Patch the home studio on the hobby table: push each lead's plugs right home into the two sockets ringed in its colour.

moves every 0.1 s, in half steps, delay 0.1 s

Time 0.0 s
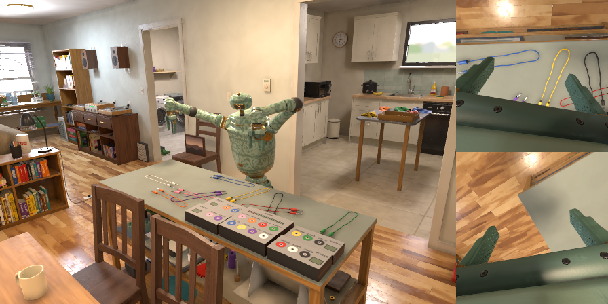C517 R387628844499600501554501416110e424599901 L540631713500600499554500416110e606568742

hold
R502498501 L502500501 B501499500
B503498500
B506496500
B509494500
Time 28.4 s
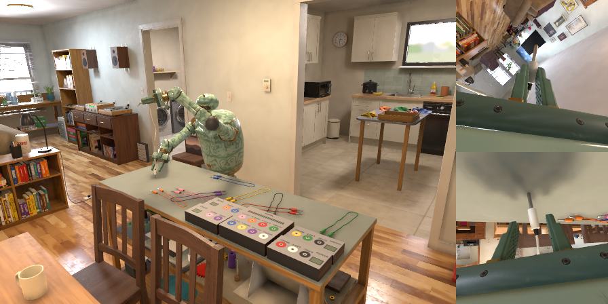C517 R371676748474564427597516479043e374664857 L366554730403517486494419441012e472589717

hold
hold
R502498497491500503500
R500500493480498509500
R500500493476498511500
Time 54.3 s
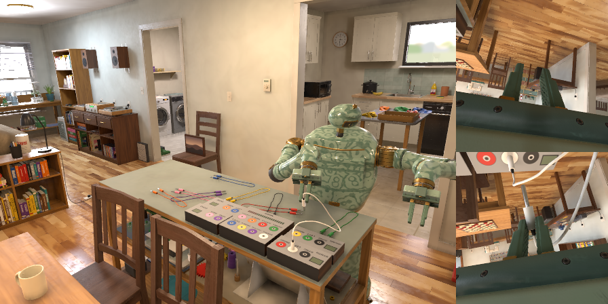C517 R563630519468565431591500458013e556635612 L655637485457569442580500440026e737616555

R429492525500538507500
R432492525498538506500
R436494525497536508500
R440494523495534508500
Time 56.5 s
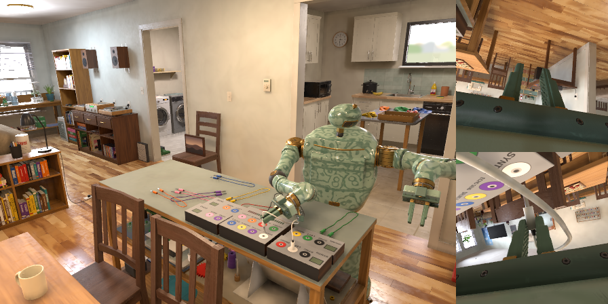C517 R527654529413540472531500405013e557644614 L655637485457569442580500440026e737616555

R501496503
hold
hold
R499500502
R492510505
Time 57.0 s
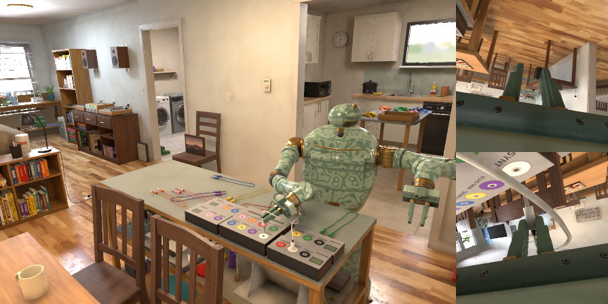C517 R527654529413540472531500405013e557644614 L655637485457569442580500440026e737616555

R486518507
R488518507
R496514502
R502512501
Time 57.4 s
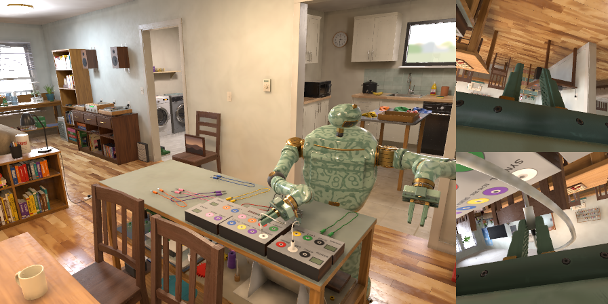C517 R525657530413540472531500405013e556646616 L655637485457569442580500440026e737616555

R502512501
R502512501
R502512501
R500514500
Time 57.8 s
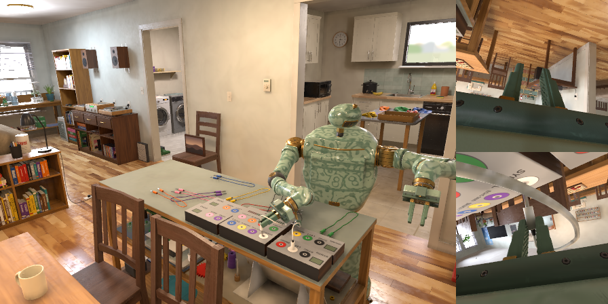C517 R525659530412539471531500405013e556647616 L655637485457569442580500440026e737615555

hold
hold
R500502500
R500490500
R504486500
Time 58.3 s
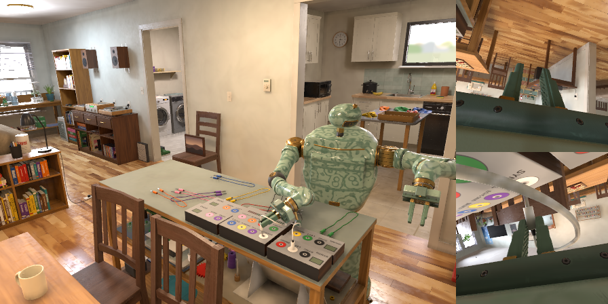C517 R525659530412539471531500405013e556647616 L655637485457569442580500440026e737616555

R509488501
R509494501
hold
hold
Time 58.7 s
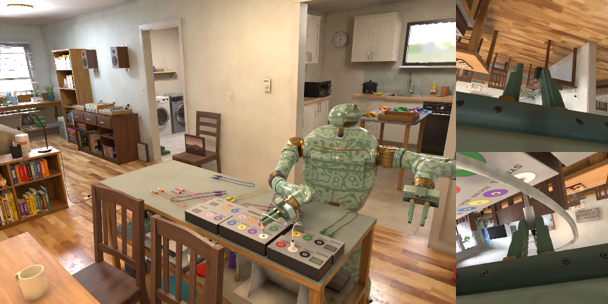C517 R526657530413540471531500405013e557647615 L655637485457569442580500440026e737616555

hold
R498502503499500502500
R496506502497500505500
R496508502
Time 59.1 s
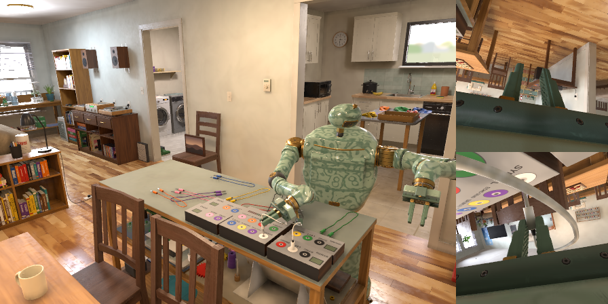C517 R526658530412539471531500405013e557647615 L655637485457569442580500440026e737615555

R499506502
R502508501
R502512501
R500512500
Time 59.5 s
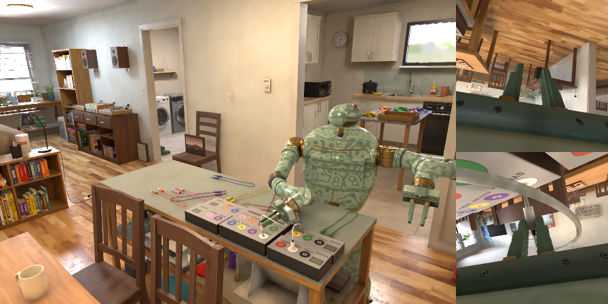C517 R526659530412537471531499405013e557648616 L655637485457569442580500440026e737615555

hold
hold
hold
R499508502e497496498
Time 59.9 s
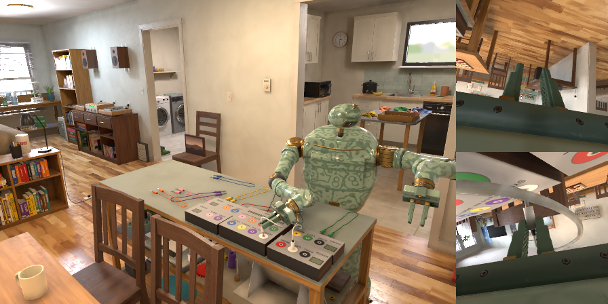C517 R526661530412538471531500405013e557648616 L655637485457569442580500440026e737616555

R499518502
R497524501
R494532498
R494540498
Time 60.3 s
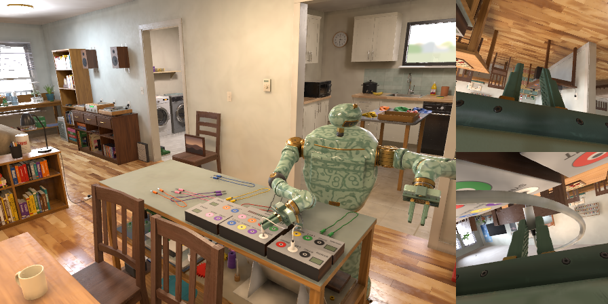C517 R526662530411535470531499405013e557648616 L655637485457569442580500440026e737615555

R493548500
R491552499
R491546499
hold
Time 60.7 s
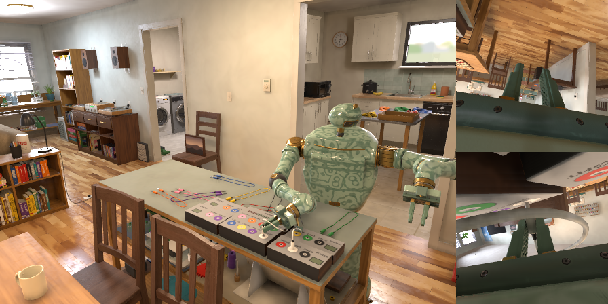C517 R526665530411535471531500405013e557650616 L655637485457569442580500440026e737616555

hold
hold
R494520501
R497508501
R499502502
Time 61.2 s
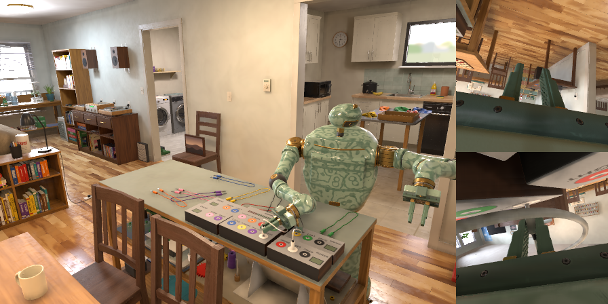C517 R526665530411535471531500405013e557650616 L655637485457569442580500440026e737616555

R501496503
hold
hold
hold
